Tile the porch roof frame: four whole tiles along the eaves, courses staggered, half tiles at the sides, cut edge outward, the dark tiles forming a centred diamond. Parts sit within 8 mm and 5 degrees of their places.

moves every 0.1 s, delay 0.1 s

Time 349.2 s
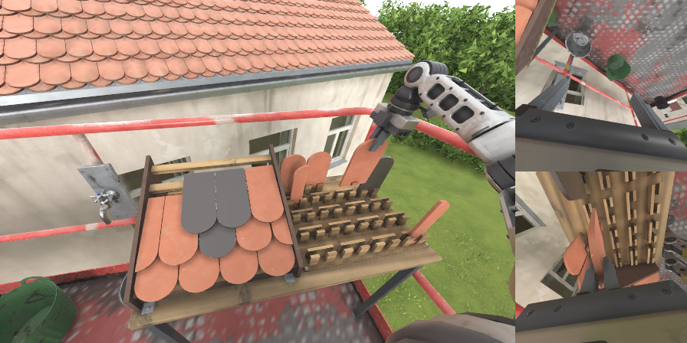C537 R591569374484598511516513402010e604539300 L369548268467593518426486434110e379507187 E479537

R456466506517498498500
R454470505518498499500e502497498
R454476504519498499500e503497497
R455481502519498500500
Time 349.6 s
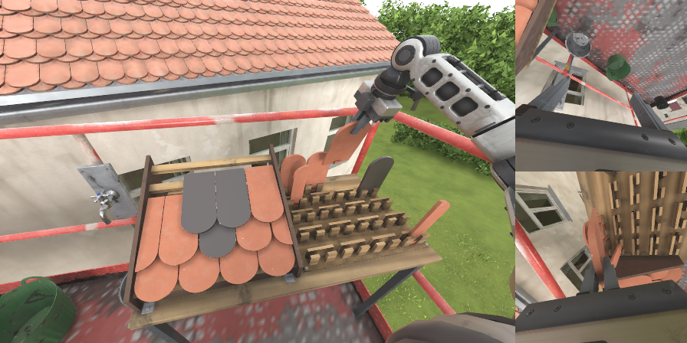C537 R570554377486592538518540410010e605537299 L369548268467593518426486434110e379507187 E479537

R455487500519498500500
R455491499520498501500
R455495497520498501500
R456499495519499502500
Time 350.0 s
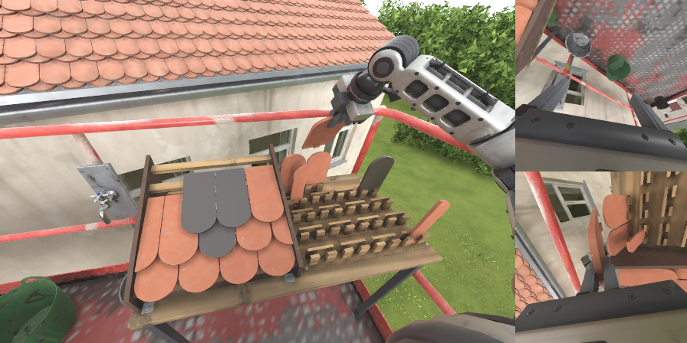C537 R551549377486577562520564426010e605538299 L369548268467593518426486434110e379506187 E479537

R457503494519500502500
R458507492519501502500
R458510490520501503500
R458513488520502503500
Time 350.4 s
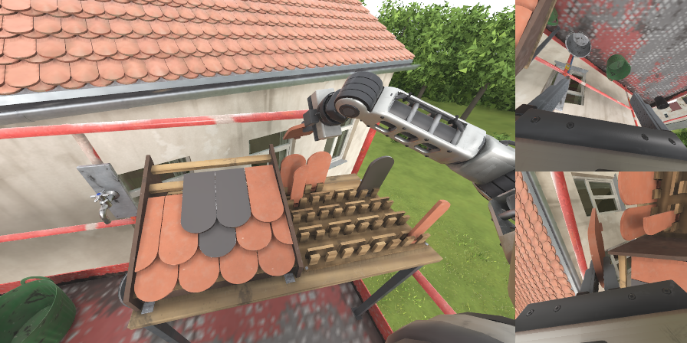C537 R532551375485557581518582446010e603543300 L369548268467593518426486434110e379506187 E479537

R460515486519504503500
R460517485518505504500
R462520484518505504500
R463523482518507504500
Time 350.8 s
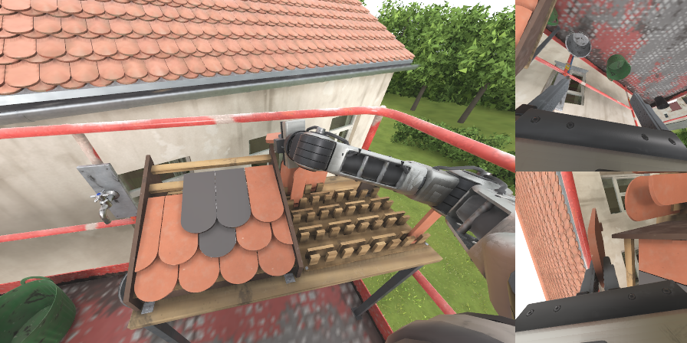C537 R515559369488532594511594469010e593555306 L369548268467593518426486434110e379506187 E479537

R465525480517509503500
R467526479516511503500
R471525479515511503500
R476524479513511502500
